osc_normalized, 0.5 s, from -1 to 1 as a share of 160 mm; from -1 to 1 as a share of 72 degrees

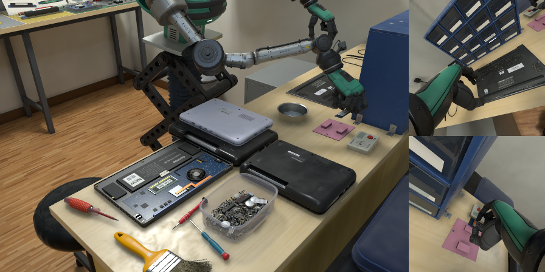R 652 -81 63, 1 0 -100, 99 -17 1, 8, tips 18 30 107, 18 63 108, 7 44 64, -10 41 57, -22 41 52. L 425 287 161, 3 0 -100, -100 1 -3, 40, tips 15 -20 124, 23 -74 125, 6 -74 125, -10 -40 66, -21 -39 60. Base. Camera 871 -1137 584, -50 70 -51, 82 57 -2

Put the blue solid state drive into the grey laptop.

[-0.353, -0.528, 0.110, 0.000, 0.000, 0.000, 1.00, 0.000, 0.000, 0.000, 0.000, 0.000, 0.000, 0.000, 0.000, 0.000, 0.000, 0.000, 0.000, 0.000, 0.000, 0.000, 0.000, 0.000, 0.000, 0.000, 0.000, 0.000, 0.16, 0.000, 0.000, 0.000, 0.000, 0.000, 0.000, 0.000, 0.000, 0.000, 0.000, 0.000, 0.000, 0.000, 0.000, 0.000, 0.000, 0.000, 0.000]
